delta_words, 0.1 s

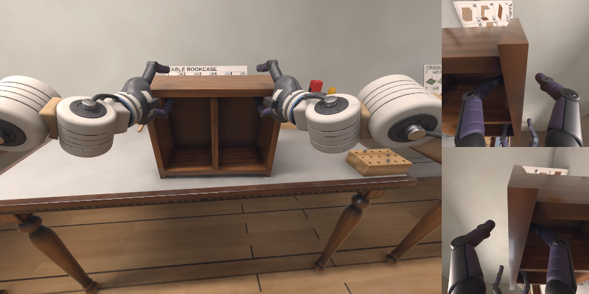R 98 110 461, -28 0 96, 1 100 0, 58, tips 0 -45 146, 0 30 145. L -135 112 456, 24 1 97, -1 -100 1, 55, tips 0 44 146, 0 -27 145. Base. Head 0 32. Camera 391, 0 53 85, 100 0 0

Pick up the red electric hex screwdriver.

R down 3 near 31 tipaway 0 close 5t500509500i500502501 L right 1 down 1 near 31 tipaway 0 close 4t500490500i500496501 B500500500 E500501
